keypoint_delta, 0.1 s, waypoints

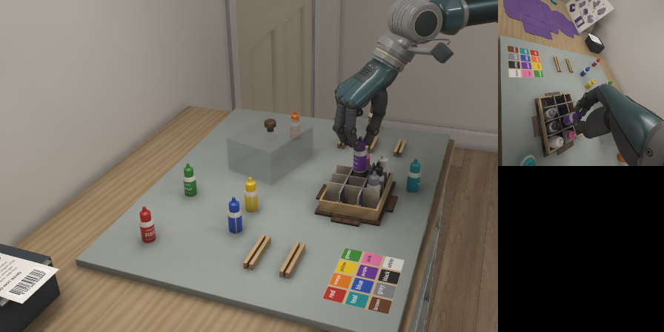R 178 468 924, 1 100 -1, -93 0 -38, 11, tips 15 34 124, 24 60 125, 6 60 125, -10 42 57, -21 41 52. Base. Camera 596, -2 48 87, 100 5 0

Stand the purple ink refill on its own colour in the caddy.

R501500500488500496508499504t500507498i499498499m500497499r500499501l500499501 B500500500
